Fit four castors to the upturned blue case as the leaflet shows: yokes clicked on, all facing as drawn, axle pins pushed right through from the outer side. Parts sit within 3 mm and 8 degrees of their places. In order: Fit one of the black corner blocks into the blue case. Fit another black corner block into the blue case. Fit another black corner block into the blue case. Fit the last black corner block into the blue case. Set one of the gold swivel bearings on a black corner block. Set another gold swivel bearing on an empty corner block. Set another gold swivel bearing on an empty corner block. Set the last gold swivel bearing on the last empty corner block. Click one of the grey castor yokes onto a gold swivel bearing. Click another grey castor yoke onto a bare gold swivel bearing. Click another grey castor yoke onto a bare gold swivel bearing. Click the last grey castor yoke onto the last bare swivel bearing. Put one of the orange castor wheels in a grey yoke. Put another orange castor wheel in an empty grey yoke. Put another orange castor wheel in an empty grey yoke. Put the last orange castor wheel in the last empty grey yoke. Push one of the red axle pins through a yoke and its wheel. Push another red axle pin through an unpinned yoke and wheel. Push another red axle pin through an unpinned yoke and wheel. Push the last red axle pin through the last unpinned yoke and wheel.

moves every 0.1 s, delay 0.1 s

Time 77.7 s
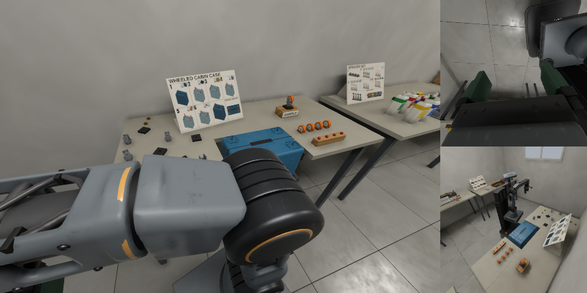C539 R430579256500600501586499552094e511541276 E468540

hold
R500498500
R500492500e500492500
R500485500e500484500
R500479500e500480500
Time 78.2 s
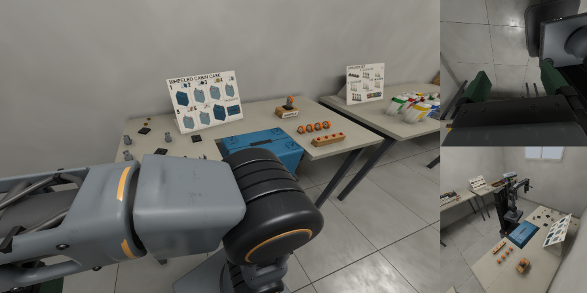C539 R430578256500600501586499552094e511541276 E468540

R500474500e499480500
R500476500e500480500
R500479500e500480500
R500480500e500480500
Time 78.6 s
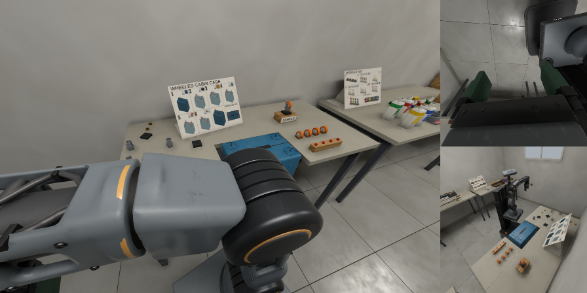C539 R430577256500600501586500552094e511542276 E468540

R500481500e500480500
R501481500e500480500
R500481500e501480500
R500481500e500480500
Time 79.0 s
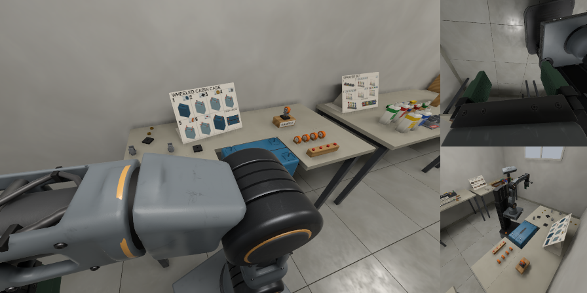C539 R430577256500600501586499552094e511542276 E468540

R500482500e500480500
R500486501e501480500
R500493501e501488500
hold
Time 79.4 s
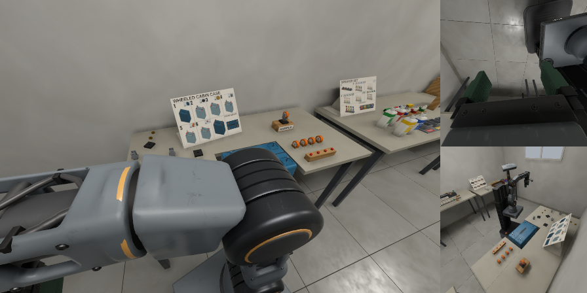C539 R430579257500600501586499552094e511542276 E468539

hold
hold
hold
hold
B506500492
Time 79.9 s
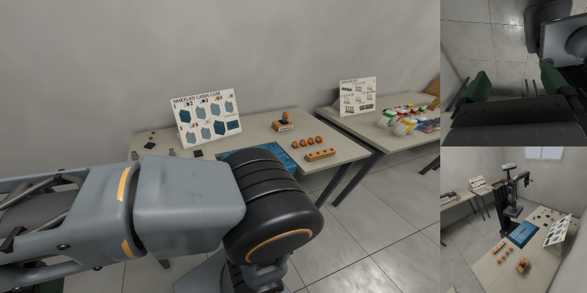C539 R430579257500600501586499552094e511541276 E468540

B519500476
B533499457
B542498444
R500500502 B545497441
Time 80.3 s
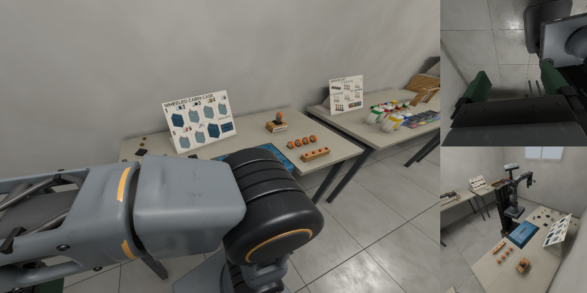C539 R430579257500600501586499552094e512541274 E468540

B542498447
B533499460
B519499477
hold
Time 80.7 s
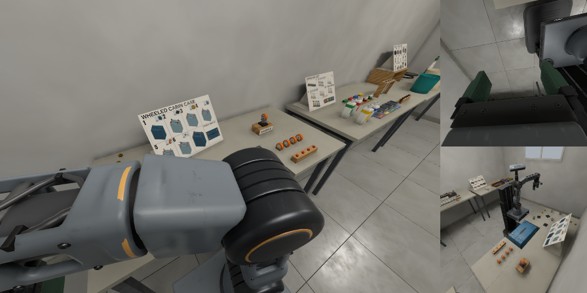C539 R430579257500600500586499552094e512541274 E468540

R501499497
hold
hold
hold
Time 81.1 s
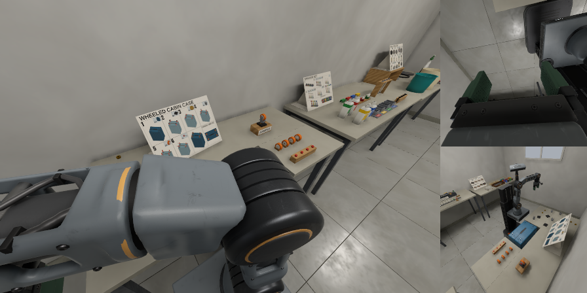C539 R430578256500600501586499552094e511541276 E468540

hold
E505506
E519524
E534543
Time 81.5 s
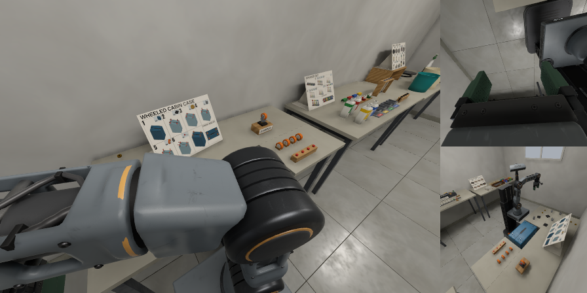C540 R430578257500600501586499551094e512541276 E469540

E540551
E530539
hold
hold
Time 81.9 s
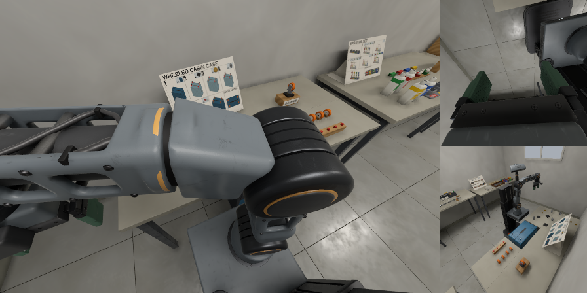C551 R435575269500600501593499538094e518537276 E477551

hold
hold
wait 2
R500503505500501500476
R500508511500502500500
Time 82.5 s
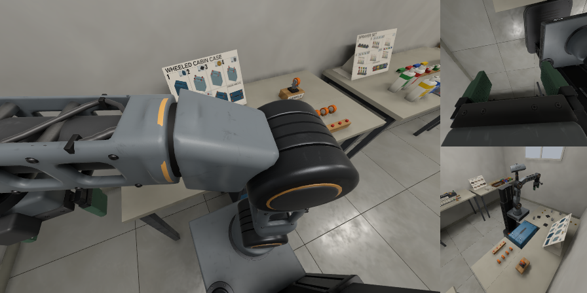C552 R436574270500600501593499537094e519537276 E478552

R500515520500503500500
R499521529500505500500
R499526536500506500500
R499530540500506500500
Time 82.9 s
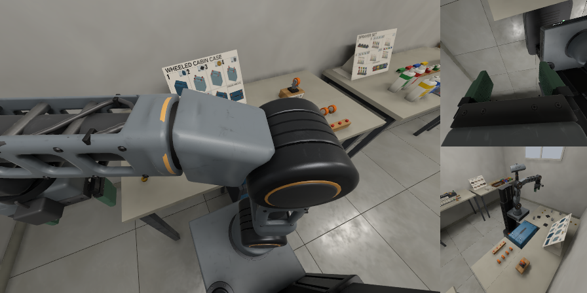C552 R435582281501600500595499531078e519537277 E478552

R499531541500506500500
R499531542501507500500
R499531542501507500500
R499530541501507500500
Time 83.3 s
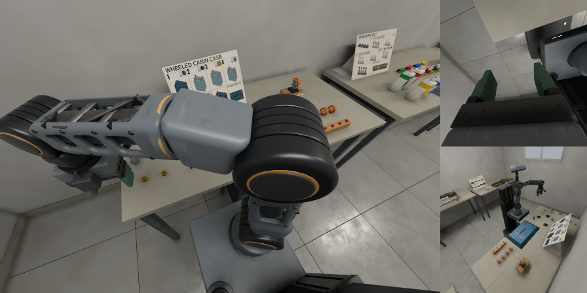C552 R435594297501600500597499522070e517537279 E478552

R498530541500507500500
R498531541500506501500
R499531542501506501500
R499530541501507500500
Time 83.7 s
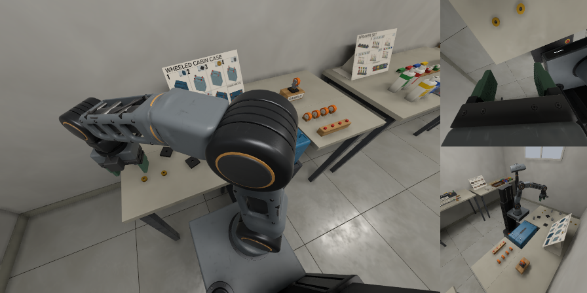C552 R434608315500600499599500512070e510539284 E478552

R498531541501507500500
R498531542501507500500
R499531542500506500500
R498531541500506500500
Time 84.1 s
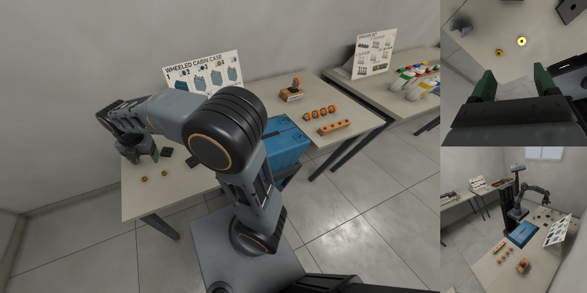C552 R434622333501600500600499502070e502543292 E478552

R498531541501507500500
R498530541501507501500
R499528538501506501500
R499524532501505500500
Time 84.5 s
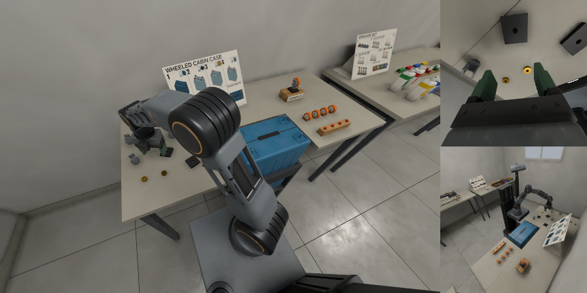C552 R434635351500600500600500492070e493550304 E478552

R498517523501503500500
R499511514500502500500
R500505506
hold
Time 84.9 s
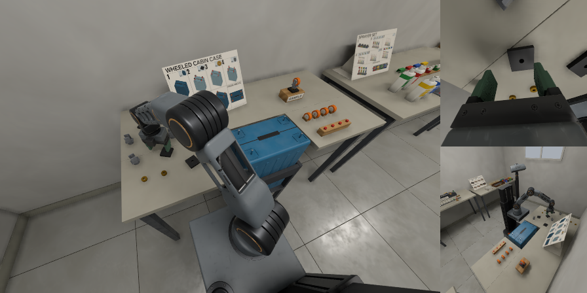C552 R433643362500600500599500486070e489556311 E478552

hold
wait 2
R504502500
R508506500500501500500
R510513501
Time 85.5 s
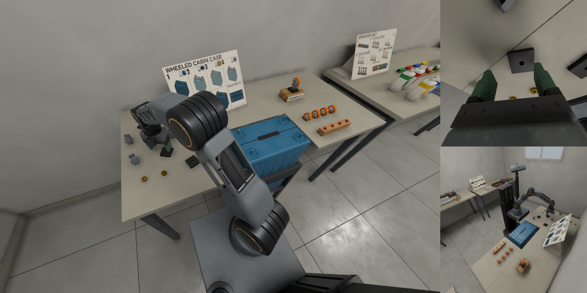C552 R434644362500600500599500486070e489556311 E478552

R510518501501501500460
R506517500501501500460
R502512499500500500460
R500507500
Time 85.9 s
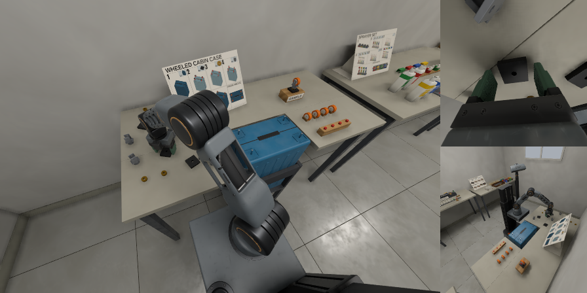C552 R438650362500600501599500484070e490557312 E478552

R500502500500500500460
R500500500500500500460
R500500500500500500460
R500500500500500500490
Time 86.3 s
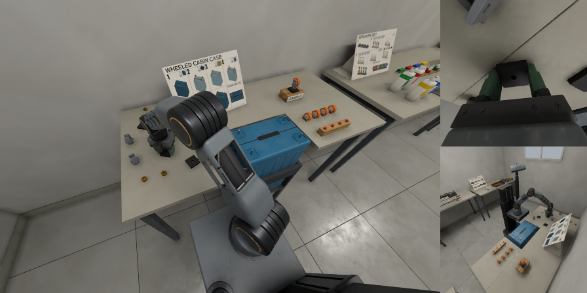C552 R438652362500600500599500485050e489557313 E478552

R500500500500500500490
R500500500500500500490
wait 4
R500493500
R500485500
R502474501
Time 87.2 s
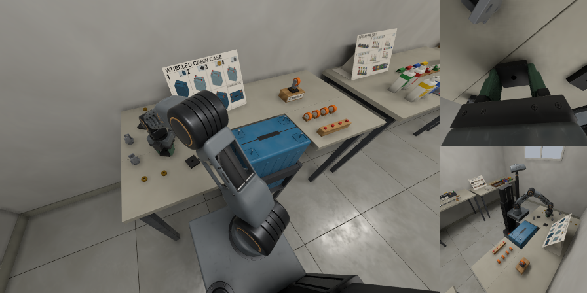C552 R438650362500600500599500485050e489557313 E478552

R504465501
R510460503500498500500
R518460506500496500500
R529467509500495500500
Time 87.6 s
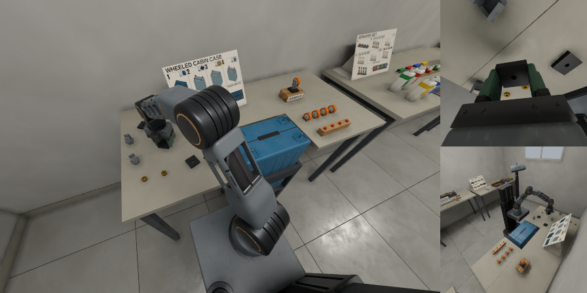C552 R441635363500600501599500487050e495552309 E478552

R538477512500493500500
R545488514500491500500
R549496515500491499500
R550500515500491499500
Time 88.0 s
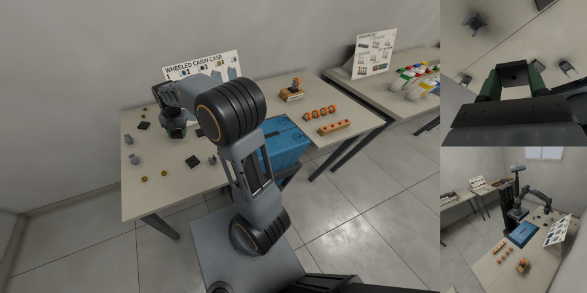C552 R461626369500600500600500500050e507545305 E478552

R550500516500490500500
R551500516500490500500
R551500515500491499500
R550500515501491499500
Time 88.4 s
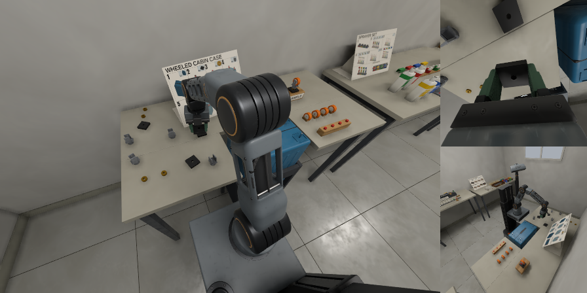C552 R481626375499600500599501513050e513543305 E478552

R550500516501491499500
R551500516500490499500
R550500516500490499500
R546500515500492499500
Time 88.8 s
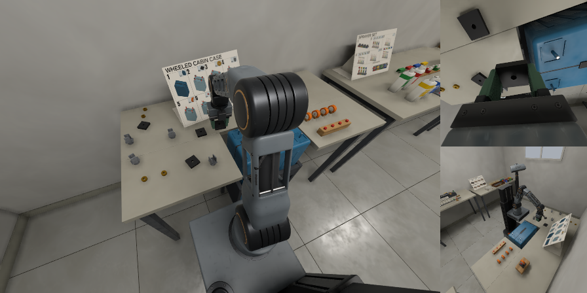C552 R503626382500600500596500528050e520543306 E478552

R540500512500493499500
R528501509500494500500
R516500506
R507500503501499499500
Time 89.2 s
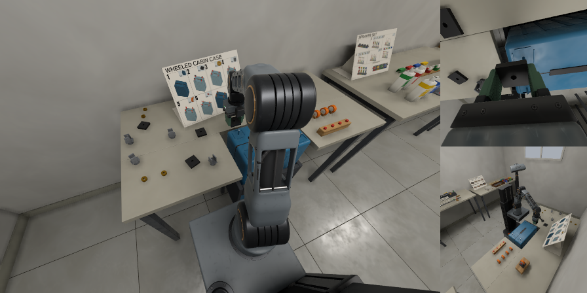C552 R518626386499600500593501537050e525543309 E478552

hold
R500500500
R500500500
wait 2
R503503499
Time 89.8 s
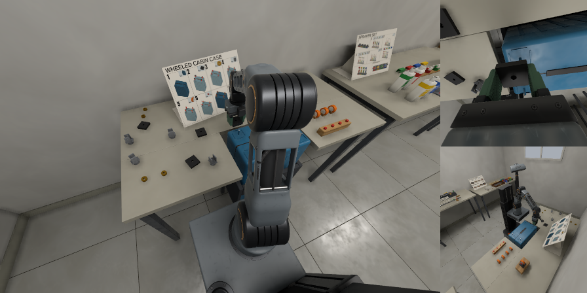C552 R520626387500600501593499537050e525543309 E478552

R507507497
R509511496
R510515496500501500500
R508517497
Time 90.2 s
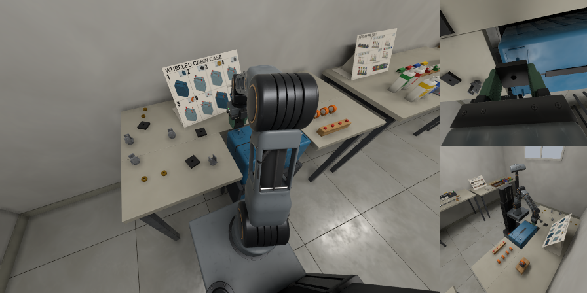C552 R522629385500600501593500537050e526543309 E478552

R505516498
R502513499
R500513500
R500515499
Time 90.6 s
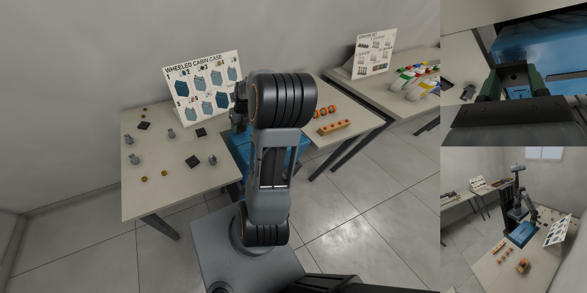C552 R525637385500600501593500537050e527545312 E478552

R500517500
R500516500
R500513500
R500507500
